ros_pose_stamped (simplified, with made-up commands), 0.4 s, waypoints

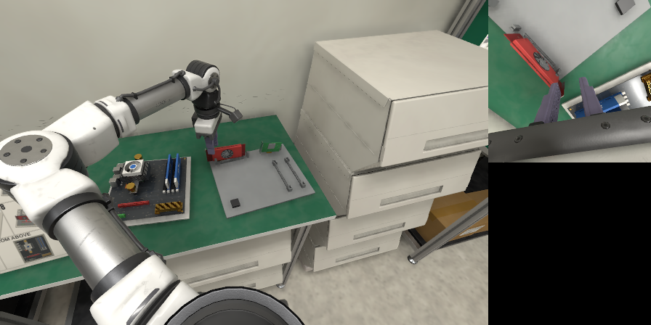R 779 33 119, -1 -1 -100, -97 26 1, 30. Base. Camera 250 -8 596, 69 -7 -72, -10 -99 0
pose: {position: {x: 0.7794, y: 0.0333, z: 0.1187}, orientation: {x: 0.608, y: -0.794, z: 0.000, w: 0.005}}
gripper: {position: 0.0296}
base: {forward: 0.0000, left: 0.0000, turn_left: 0.000}

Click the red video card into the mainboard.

pose: {position: {x: 0.8226, y: -0.0074, z: 0.1144}, orientation: {x: 0.745, y: -0.667, z: 0.003, w: 0.004}}
base: {forward: -0.0006, left: -0.0003, turn_left: 0.000}
